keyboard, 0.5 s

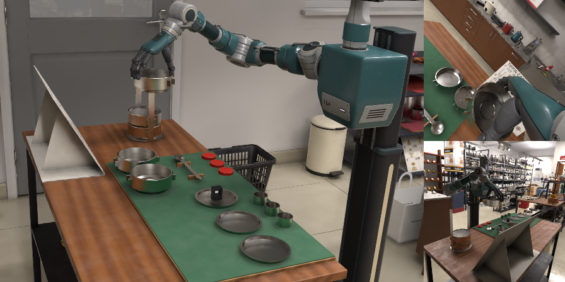R -158 437 1778, -4 100 -3, -76 -5 -64, 96, tips 15 -19 119, 21 114 120, 4 115 121, -13 112 119, -27 103 103. Base. Camera 737, 2 34 94, 100 -5 0

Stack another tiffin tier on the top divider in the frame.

> a25 r29 w110 e17
